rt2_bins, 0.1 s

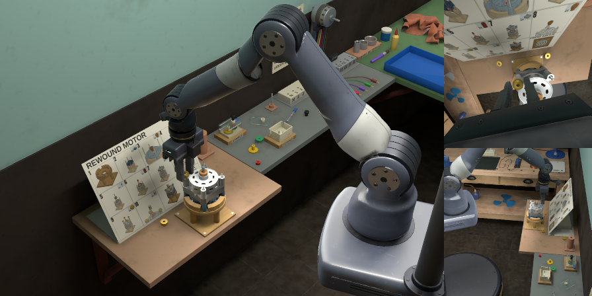R 566 -43 157, 0 1 -100, -30 -96 -1, 27. Base. Camera 54 1064 1189, 27 -74 -62, -94 -34 -1

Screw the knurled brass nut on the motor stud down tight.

0 128 128 128 128 128 128 230 128 128 128
